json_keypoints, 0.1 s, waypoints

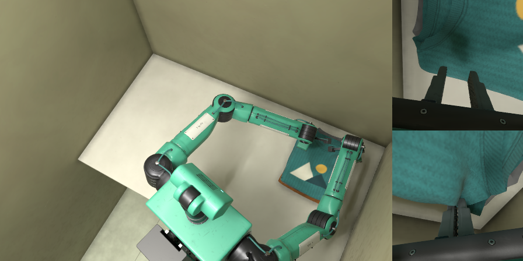R 797 -238 65, 27 -14 -95, 64 77 6, 3. L 688 -34 122, 27 7 -96, -93 -24 -28, 32. Base. Camera -40 -313 1792, 23 39 -89, 69 -71 -13
{"right": {"points": [764.9, -221.3, 179.9, 789.6, -247.0, 64.8, 804.1, -229.3, 66.2]}, "left": {"points": [655.6, -42.2, 237.5, 663.6, -40.6, 114.9, 712.3, -27.8, 129.4]}, "base": [0.0, 0.0, 0.000]}

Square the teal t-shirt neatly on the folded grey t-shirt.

{"right": {"points": [766.8, -220.4, 184.7, 791.2, -245.9, 69.5, 805.0, -229.4, 70.7]}, "left": {"points": [655.7, -42.2, 237.4, 663.6, -40.6, 114.8, 712.3, -27.8, 129.4]}, "base": [-0.3, -0.4, 0.000]}
